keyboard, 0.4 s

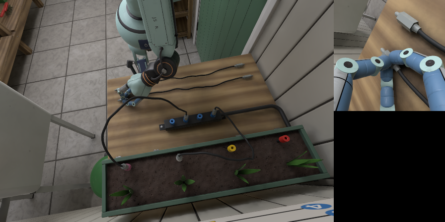R -220 558 303, -75 65 -12, 64 76 11, 2, tips 0 -5 142, 11 2 144, -10 1 144. Base. Camera 1353, -7 92 40, 100 8 0

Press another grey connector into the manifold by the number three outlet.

> d5 r36 s3 i1 l3 z7
